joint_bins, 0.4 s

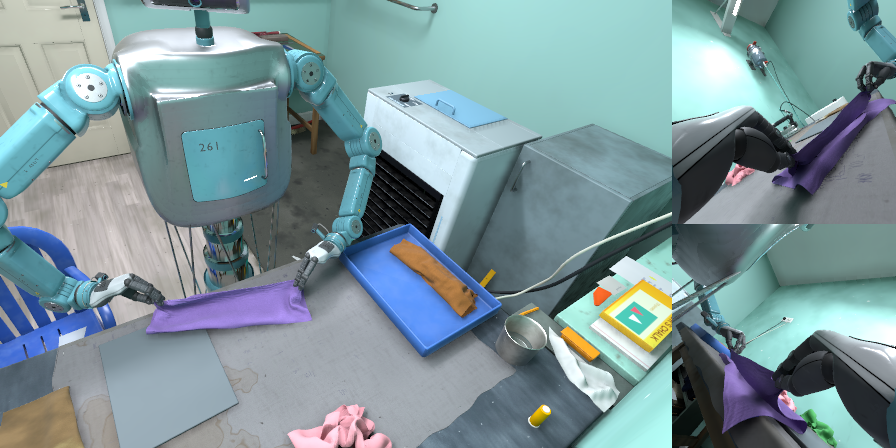R joints 37 60 -121 82 51 83 -9, 251 -244 47, 50 71 -49, 29 40 87, 0, tips 12 45 123, 20 50 125, 4 55 127. L joints 15 45 -58 92 -4 26 46, 361 82 46, 24 -69 -68, -45 55 -71, 0, tips 12 -41 125, 21 -48 125, 5 -50 125. Torso joints 378. Base. Camera 945 -253 814, -62 46 -64, 53 84 9

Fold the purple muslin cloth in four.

123 122 129 119 129 132 128 0 128 128 128 128 128 128 128 128 128 125 125 129 122 128 133 125 0 128 128 128 128 128 128 128 128 128 128 128 128 128
